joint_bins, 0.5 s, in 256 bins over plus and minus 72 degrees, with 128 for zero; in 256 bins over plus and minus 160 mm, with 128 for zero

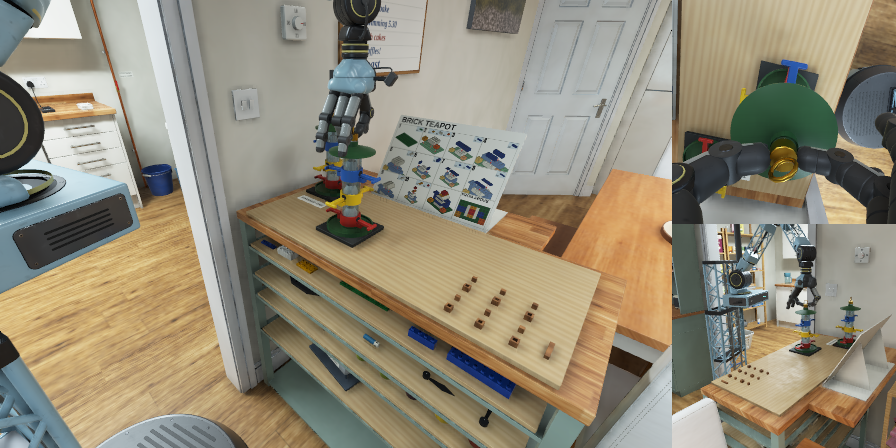R joints -1 32 -38 103 24 53 141, 639 -295 277, 0 -1 -100, -99 13 0, 20, tips 0 -24 157, 30 95 176, 0 20 160, -30 95 176. Torso joints 634. Camera -103 -609 471, 79 38 -48, 44 -90 1

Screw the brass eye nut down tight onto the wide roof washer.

138 125 141 128 119 125 79 38 128 123 130 128 128 128 128 136 132 128 128 128 128
